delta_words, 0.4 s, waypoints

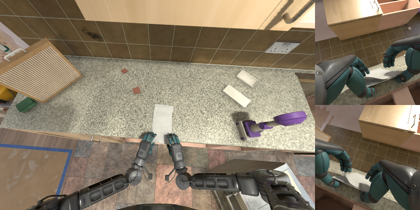R 65 774 71, -32 65 69, 5 -72 70, 44, tips 15 17 124, 21 76 125, 4 76 125, -12 77 122. L -22 774 77, 43 65 63, -5 71 -70, 44, tips 15 -17 124, 21 -77 125, 4 -76 125, -13 -77 122. Head 0 69. Camera 1696, 0 93 36, 100 0 0

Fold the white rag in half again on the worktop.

R up 5 near 1 tipaway 0 close 10t500505500i500496500m500495500r500495500 L up 4 near 1 tipaway 0 close 10t500495500i500504500m500505500r500505500
